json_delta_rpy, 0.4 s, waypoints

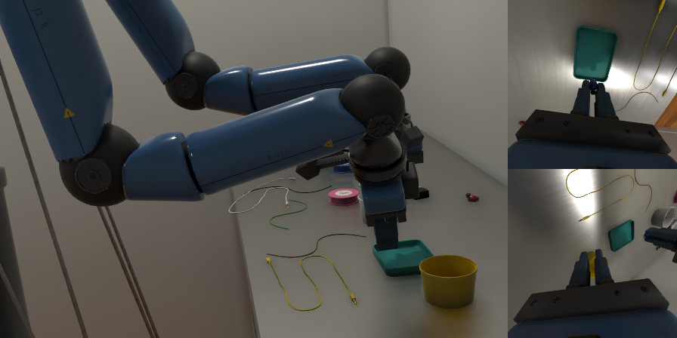R 492 -133 118, 13 45 -88, 8 88 46, 14. L 549 81 85, 0 -2 -100, -100 0 0, 14. Base. Camera 311 -1037 473, 1 97 -26, 99 -4 -10

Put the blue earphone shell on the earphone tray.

{"right": {"position": {"x": -0.8, "y": 1.7, "z": 0.7}, "rotation": {"roll": -0.1, "pitch": -0.1, "yaw": 0.0}}, "left": {"position": {"x": -0.7, "y": 1.4, "z": 0.6}, "rotation": {"roll": -0.1, "pitch": -0.1, "yaw": 0.0}, "grip": 0.00}, "base": {"forward": 0.5, "left": -31.4, "turn_left": -0.6}}
